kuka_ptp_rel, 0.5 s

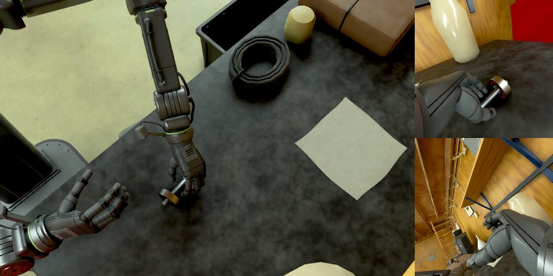R joints 52 16 -69 97 -134 -4 -101, 470 187 257, -27 96 2, 88 23 42, 69, tips 13 -2 105, 17 80 106, 4 80 106, -11 81 102, -23 79 90. L joints 80 78 -111 104 79 -13 33, 503 320 21, 7 -41 -91, -99 6 -11, 33, tips 13 -17 104, 18 -62 105, 3 -62 105, -11 -62 102, -22 -60 92. Torso joints 738. Camera 748 170 919, -29 28 -91, 70 72 0

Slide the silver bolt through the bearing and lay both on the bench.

R: PTP_REL {A1 -0.09, A2 0.01, A3 0.08, A4 0.12, A5 -0.03, A6 0.08, A7 -0.06}
R: GRIP(69.4)
L: PTP_REL {A1 4.09, A2 5.29, A3 3.32, A4 6.81, A5 0.65, A6 -7.50, A7 0.53}
L: GRIP(32.7)
L: SET_index({index_x 0.0, index_y 1.1, index_z -0.2})
